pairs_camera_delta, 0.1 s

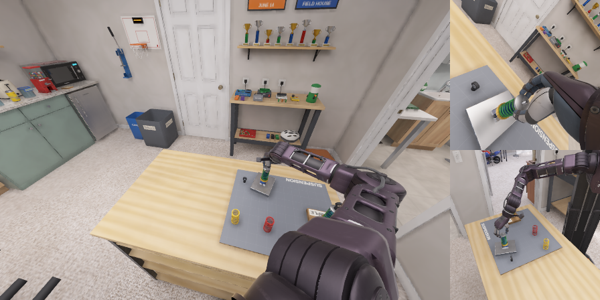R 205 86 742, 3 79 62, 5 -62 78, 30, tips 12 17 104, 20 59 105, 5 60 106, -8 35 48, -18 35 44. Base. Head -42 38. Camera 672, 0 -78 -62

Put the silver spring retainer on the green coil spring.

position x=+0 y=+0 z=+0 grip=+4 thumb thumb_x=+0 thumb_y=-3 thumb_z=+0 index index_x=+0 index_y=+3 index_z=+0 middle middle_x=+0 middle_y=+3 middle_z=+0 ring ring_x=+0 ring_y=+0 ring_z=+0 little little_x=+0 little_y=+0 little_z=+0 | base forward=+0 left=+0 turn_left=+0.0
